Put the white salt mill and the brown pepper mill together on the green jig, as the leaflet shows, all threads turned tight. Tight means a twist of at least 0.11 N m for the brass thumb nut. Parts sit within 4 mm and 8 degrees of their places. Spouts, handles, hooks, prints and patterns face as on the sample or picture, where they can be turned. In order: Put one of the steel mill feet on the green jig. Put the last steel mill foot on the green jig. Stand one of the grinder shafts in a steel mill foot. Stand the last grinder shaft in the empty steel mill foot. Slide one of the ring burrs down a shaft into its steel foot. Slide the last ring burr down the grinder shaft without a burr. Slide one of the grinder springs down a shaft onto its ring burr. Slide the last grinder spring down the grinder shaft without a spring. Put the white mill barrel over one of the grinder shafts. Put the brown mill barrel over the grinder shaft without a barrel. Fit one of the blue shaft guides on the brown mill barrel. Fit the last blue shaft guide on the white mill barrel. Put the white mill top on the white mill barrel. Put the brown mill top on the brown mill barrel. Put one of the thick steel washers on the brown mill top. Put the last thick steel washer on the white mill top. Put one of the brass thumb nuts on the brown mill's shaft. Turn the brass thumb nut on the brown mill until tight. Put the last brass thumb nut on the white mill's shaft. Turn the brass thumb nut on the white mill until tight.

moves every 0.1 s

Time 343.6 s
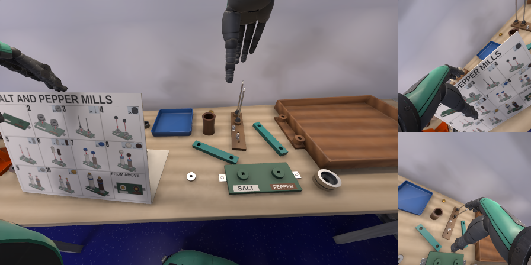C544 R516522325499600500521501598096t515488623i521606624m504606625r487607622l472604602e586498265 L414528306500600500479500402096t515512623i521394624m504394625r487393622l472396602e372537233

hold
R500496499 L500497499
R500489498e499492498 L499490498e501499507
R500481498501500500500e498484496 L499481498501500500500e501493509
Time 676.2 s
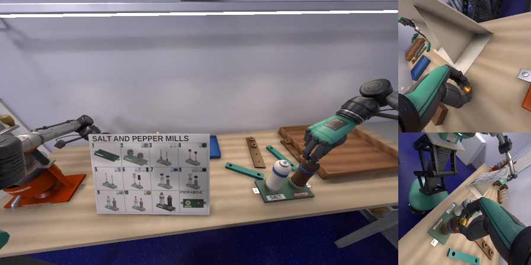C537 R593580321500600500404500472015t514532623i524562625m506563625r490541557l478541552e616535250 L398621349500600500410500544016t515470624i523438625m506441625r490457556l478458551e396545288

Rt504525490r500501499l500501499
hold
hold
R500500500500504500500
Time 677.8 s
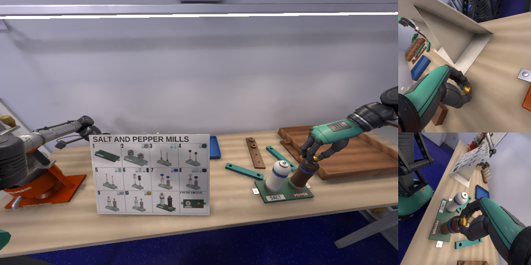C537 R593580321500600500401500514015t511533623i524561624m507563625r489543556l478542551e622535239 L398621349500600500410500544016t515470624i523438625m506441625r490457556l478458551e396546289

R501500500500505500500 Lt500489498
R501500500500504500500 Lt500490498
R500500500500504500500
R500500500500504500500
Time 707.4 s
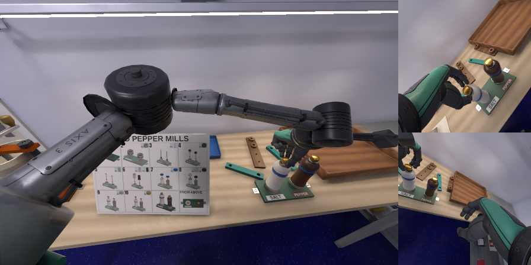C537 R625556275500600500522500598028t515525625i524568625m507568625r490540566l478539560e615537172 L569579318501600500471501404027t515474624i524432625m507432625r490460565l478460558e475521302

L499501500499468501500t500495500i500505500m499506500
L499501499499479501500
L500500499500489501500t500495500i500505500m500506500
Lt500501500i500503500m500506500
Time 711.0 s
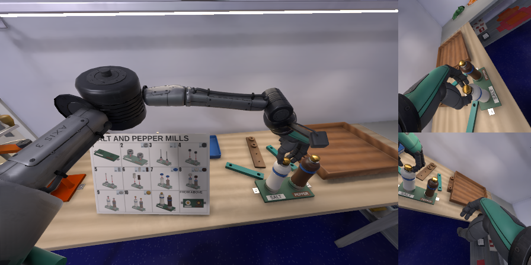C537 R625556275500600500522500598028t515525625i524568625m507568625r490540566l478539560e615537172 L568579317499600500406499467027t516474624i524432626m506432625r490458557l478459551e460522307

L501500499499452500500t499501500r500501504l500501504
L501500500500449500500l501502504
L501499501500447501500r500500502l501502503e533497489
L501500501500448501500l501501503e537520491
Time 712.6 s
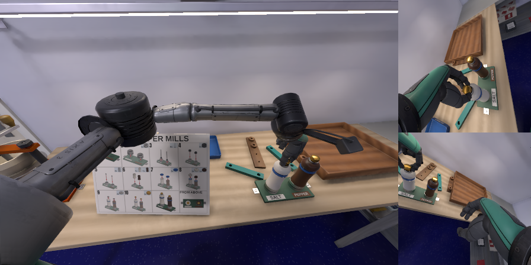C537 R625556275500600500522500598028t515525625i524568625m507568625r490540566l478539560e616537172 L568580317499600500413499450016t515470624i524438626m507439625r490460563l479461556e463533307

L499499501500550499500r500500497
L500499501500548498500r500500497l500500498
L500500500499548499500
L499500500499549499500r500499497l500499498
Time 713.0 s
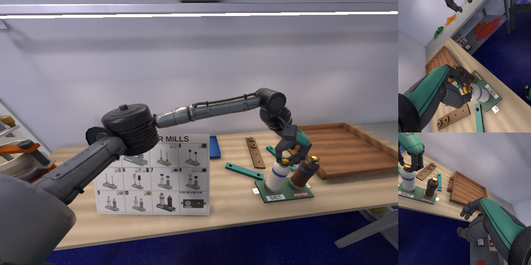C537 R625557275500600500522500598028t515525625i524568625m507568625r490540566l478539560e616537172 L568580317499600500402499519016t515470624i524438625m507439625r490460559l479461554e462540307

L499500500499547499500e532502491
L500500499500543499500t500489497i499507498m500504499e536487489
L500499499501534499500t500496499i500503499m500502499r500500501e534483489
L500499499500523499500t500501500i500499500m500499500l500501501
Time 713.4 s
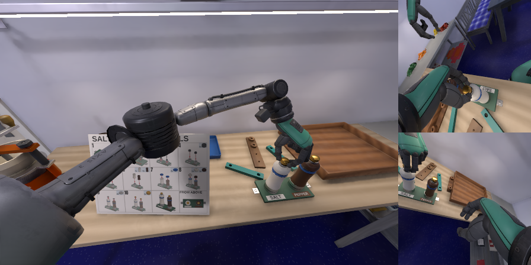C537 R624556275500600500522500598028t515525625i524568625m507568625r490540566l478539560e615536172 L568580317500600500427500569017t515470624i524438626m507439625r491459558l479460552e476537303

L499499500500507500500t500501500m500499500r500501501e508493496
L499499501500492500500t500502500i499498500m500498500l500500501
L499499501501477501500t500502500i500498500m500498500
L500500500501466501500t500504500i500497500m500496500
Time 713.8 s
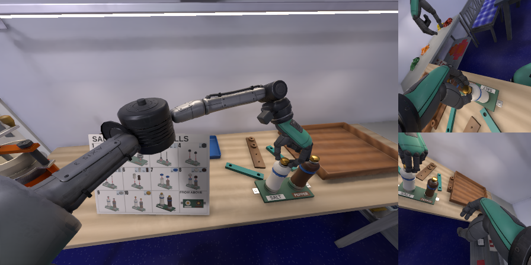C537 R625556275500600500522500598028t515525625i524568625m507568625r490540566l478539560e615537172 L568580317499600500416499554022t516473624i524435626m507436625r491460559l479460554e474535304

L500499500500459500500t500502500
L500499499500456499500
L501498499500456500500
L501498498499457500500i500498500m500499500r500500501l500500501e492463498
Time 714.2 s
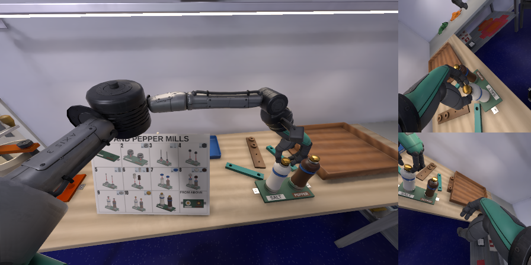C537 R625556275500600500522500598028t515525625i524568625m507568625r490540566l478539560e616537172 L568580317499600501400499494026t515475624i524433626m507434625r491460559l479460554e461528307

L501499499499457500500r500500502l500500502
Re500500500 L500500499499456500500m500499500l500501504e507478494
L501499500500454500500m500499500r500500502e515492495
L501500500500450500500r500500502l500500503
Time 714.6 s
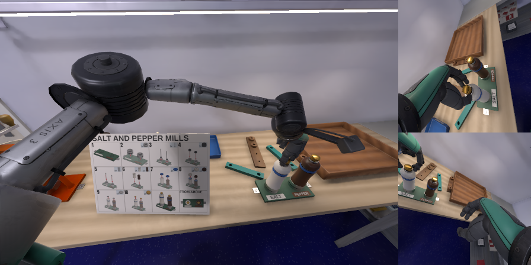C537 R624556275500600500522500598028t515525625i524568625m507568625r490540566l478539560e616536172 L568579317500600500425500434028t515475624i524431626m507432625r491460562l478461557e463517305

L501500500500447501500e533499490
L501500500500448501500r500500502l501500502e535519491
L501500500500453501500r500500502e537533491
L500502500499462501500t500496500i500507499m500505500r499499503e532531490
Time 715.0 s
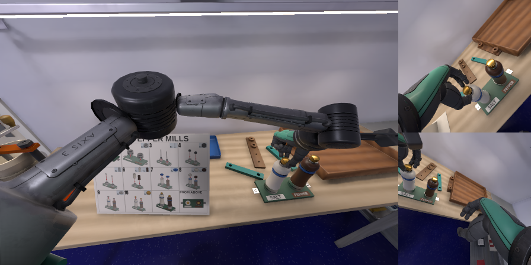C537 R625556275500600500522500598028t515525625i524568625m507568625r490540566l478539560e615536172 L569579318500600501485501401028t515474624i524431626m507432625r491460564l479461560e477523301

L499502500499474501500
L499501499499485501500t499496500i500506500m500505500
L499500499500493501500t499496500i500504500m500505500
Lt500501500i499500500m500505500
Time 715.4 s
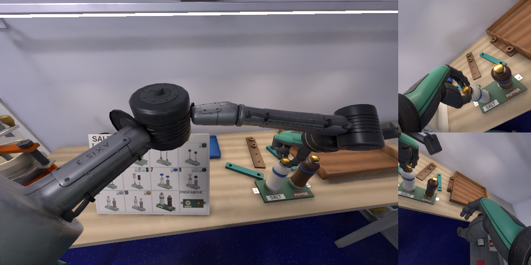C537 R625556275500600500522500598028t515525625i524568625m507568625r490540566l478539560e615536172 L569579317500600500505500400019t515472624i524438626m507437626r490459566l479461560e484527298

Lt501497499i499501499m500501499
Lt501491498i499503499m499502498r500500498l500500498
Lt501487497i499505499m499503498r500500497
Lt501491498i500504499l501500497
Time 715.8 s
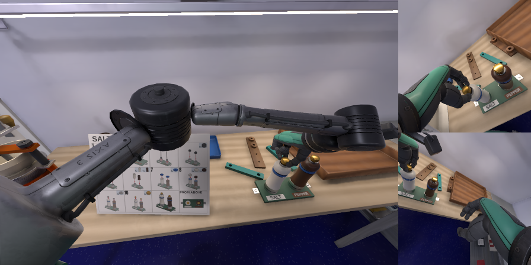C537 R625556275500600500522500598028t515525625i524568625m507568625r490540566l478539560e615536172 L569580317500600501505501400017t515470624i523438625m506438625r490460564l479461558e484527298

Li500505499r500500497
L500500500500504500500m500505498r500500497l501499497
L500500500500510500500
L499500500499520500500r500500497l500500498
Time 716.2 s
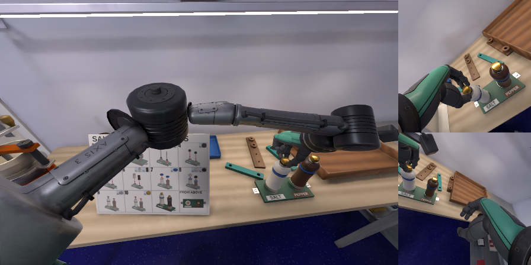C537 R625556275500600500522500598028t515525625i524568625m507568625r490540566l478539560e615536172 L569580317499600501498501400017t516470624i524439625m506438625r490460561l479460555e482527299

L498500500499531499500t500492498m500504499l500500498
L498499500500541499500t499491498i499505499r500499497l500500498
L499499500500548499500t499490497i498506498l500499498e461503515
L499500500500552499500t499488497i498507498m500505498r500499498l500499498
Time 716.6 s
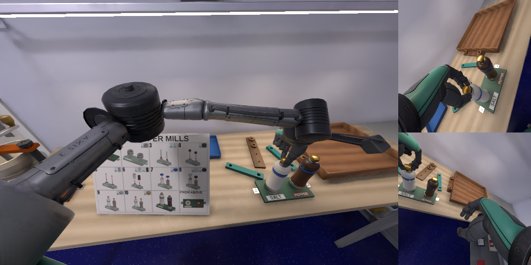C537 R625556275500600500522500598028t515525625i524568625m507568625r490540566l478539560e615536172 L569580317499600500437499422016t516470624i524439625m506438625r490459558l479460552e469528305

L499500500500553499500r500499498
L499499500500552499500l500499499
L499500501500550499500r500499499
L499500501499548499500
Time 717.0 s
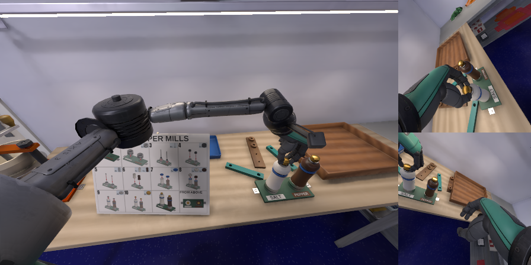C537 R625556275500600500522500598028t515525625i524568625m507568625r490540566l478539560e615536172 L568580317499600501401499486016t516470624i523439626m506438625r490458556l478459551e460535308

L500500501499547499500
L500500500499548499500
L500500500500546499500e532505490
L500501499500542499500t499490497i499506498m500504498r499499500e537490489
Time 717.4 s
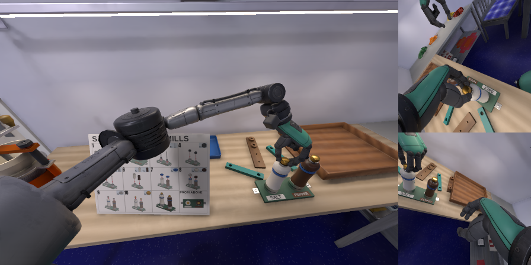C537 R625556275500600500522500598028t515525625i524568625m507568625r490540566l478539560e615536172 L568580317500600500414500551016t516470624i523439626m506438625r490458556l478459551e469541305

L500500500500533499500t500496499i500502499m500502499r500499500e532484488
L499500500500522499500t500501500i500499500m500499500r500501500
L499500500501507500500t500501500i500499500m500499500r500501500e508493497
L500500500501493500500t500502500i500498500m500498500
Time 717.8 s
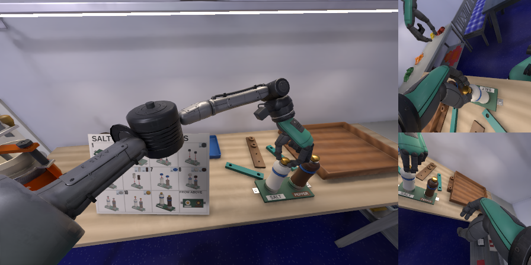C537 R624556275500600500522500598028t515525625i524568625m507568625r490540566l478539560e615536172 L568579317500600500430500571019t516471624i524437626m506437625r490458556l478459551e478536301

L499500501500478501500t500502500i500498500m500498500
L499500500500466500500t500504500i500495500m500495500
L500499500500458500500t500503500i500495500m500495500r500502503l501502503
L501498500500454500500i500497500m500497500r500501506l501502505
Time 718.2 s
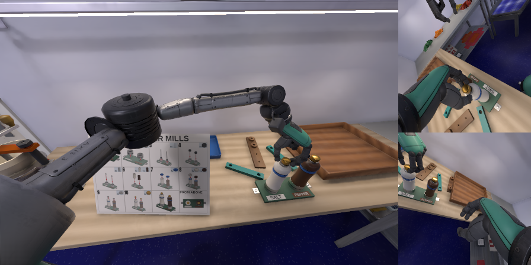C537 R625556275500600500522500598028t515525625i524568625m507568625r490540566l478539560e616536172 L568580317499600500406499533027t516475624i524433626m506432625r490459557l478459552e466534306

L501498499500454500500t499500500r500501504l500501504
L501498498500455500500r500500502l500500502
L501499498499456500500r500499504l500500502e500471496
L501500499499454500500e507486496
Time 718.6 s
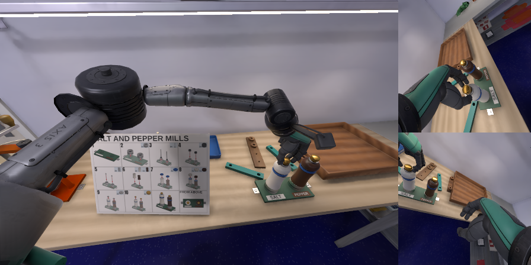C537 R625556275500600500522500598028t515525625i524568625m507568625r490540566l478539560e615536172 L568580317499600500408499461028t515475624i524432626m506431625r490459563l478461557e460521306

L501500500499451500500
L501499501500448500500r500500502l500500502
L501499501500446501500e534503489
L501500500500449501500r500501501e536526491
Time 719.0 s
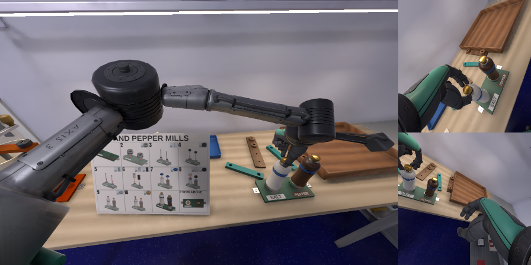C537 R624556275500600500522500598028t515525625i524568625m507568625r490540566l478539560e616536172 L568579317500600500451500413028t515475624i524432626m506431625r490459566l478461559e471519303

L501501500500455501500t500498500i500502500m500501500l501500501e537536489
L499502500500466502500t500495500i500506500m500505500
L499500500500477501500t500495500
L499501499499487501500t500495500i500506500m500505500
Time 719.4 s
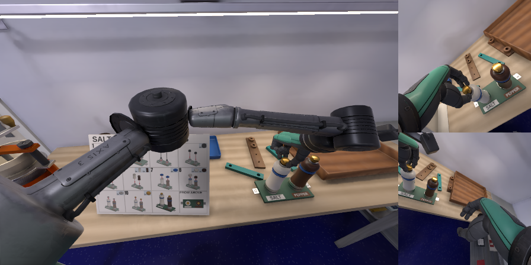C537 R625557275500600500522500598028t515525625i524568625m507568625r490540566l478539560e615536172 L569580317500600501500501400020t515471624i524436626m506435625r490460566l479461559e482529299

Lt501500500i500501500m500502500
Lt501496499i499503499m500501499r500500499
Lt501491497i499504498m500502498r500500497l500500498
Lt501488496i499505498m500504498
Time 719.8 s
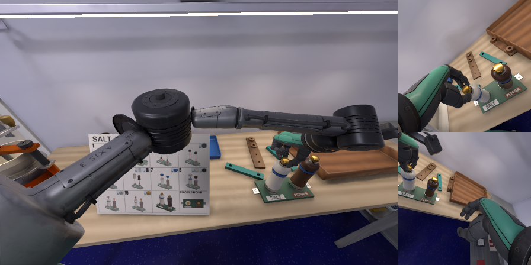C537 R625557275500600500522500598028t515525625i524568625m507568625r490540566l478539560e615536172 L569580317500600500505500400017t515469624i524438625m506437624r490460564l479461558e484530298

L500500500t501488496i499506498m500505498r500500497l501500497
L500500500500506500500t502480493i498511496m500509496r500500497
L499500500500513500500t503474490i498515495m500512495r500500497l501500498
L499499500500524499500t502480493i498512496m500509496r500500497l500500498
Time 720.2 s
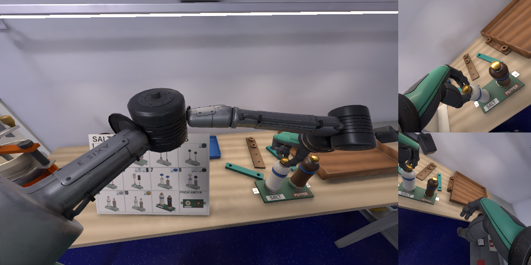C537 R625557275500600500522500598028t515525625i524568625m507568625r490540566l478539560e615536172 L569580317499600500491500400015t515468623i524438625m506438624r490460561l479461555e481530300

L498499500500536499500t502480493r500500497l500500498
L498499500500546499500t502478492i498512496m499510497l500500498
L499499500500552499500t503475490i498514495m499511496r500499498l500499498
L499499500500547499500t503472488i497515494m500512495l500499498
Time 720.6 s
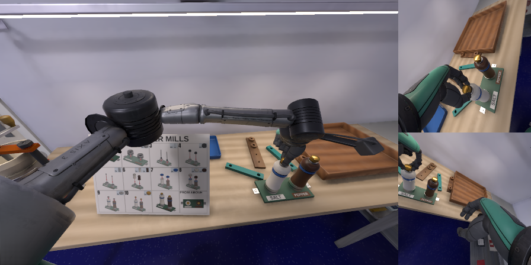C537 R625556275500600500522500598028t515525625i524568625m507568625r490540566l478539560e615536172 L569580317499600500431500428014t515468624i524439625m505438624r491460558l479460553e467532306

L499499501500537499500t503470487i497516494m500513494r499499498e478506506
L500499500500531499500t503471487r499499499l500499499
L500499500500528499500t503472488m499512494l500499499
L500499500499528499500t502478492i497513496m500510496r500499499
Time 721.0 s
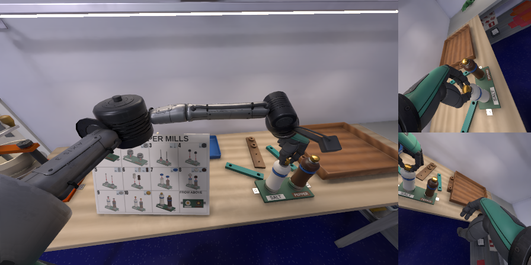C537 R625556275500600500522500598028t515525625i524568625m507568625r490540566l478539560e615536172 L568580317500600500406500465014t516467623i524439625m505438624r490459557l478459551e460535308

L499499500499528500500t501483494i498510497m500507497r500499499l500499499
L499499500500528500500t501484495r500499499
L500499500500528499500t500484495m500506498r500499499
L500499500500528499500t500485495i498509497
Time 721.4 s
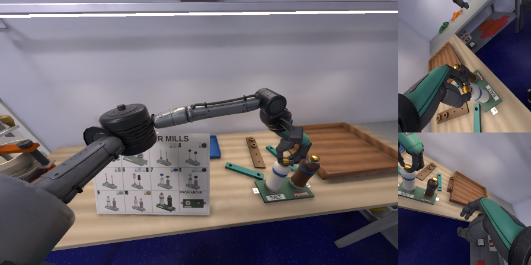C537 R625556275500600500522500598028t515525625i524568625m507568625r490540566l478539560e615536172 L569580317500600500400500506015t516468624i524438625m506438625r490457556l478458551e461540307

L499499500500528500500
L499500500501523500500
L499500500501515500500
L499500499500510500500t500483494i498510496m500507497
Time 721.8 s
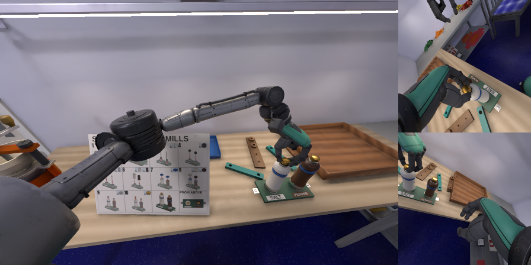C537 R625556275500600500522500598028t515525625i524568625m507568625r490540566l478539560e615536172 L568580317500600500406500533015t515468624i524438625m506438625r490457555l478458551e466543306

L499499500500509500500e507496499
L500499500500509500500
L500500500500510500500t501481493i498511496m500508496
L500500499500516500500t501480493i498512496e515495495
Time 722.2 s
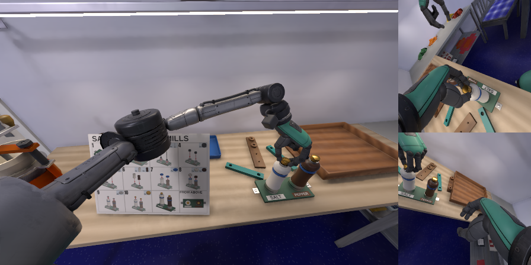C537 R625556275500600500522500598028t515525625i524568625m507568625r490540566l478539560e615536172 L568580317500600500412500548015t515468624i524438625m506438624r490457555l478458551e469542305

L500500500500522500500e523487493
L500499500500519500500
L500499500500512500500
L499499500500507500500e508495497
